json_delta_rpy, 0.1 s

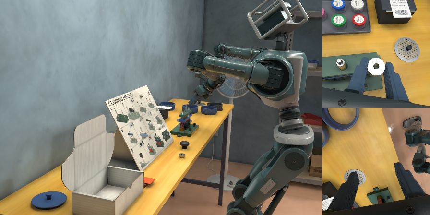R 377 -341 218, 2 14 -99, -99 17 1, 60. L 446 -55 153, 65 -21 -73, -32 -95 -1, 27. Base. Camera 3 1763 544, 32 -92 -22, -94 -33 3

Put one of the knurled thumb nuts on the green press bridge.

{"left": {"position": {"x": 3.7, "y": -0.9, "z": -5.8}, "grip": 0.00}}
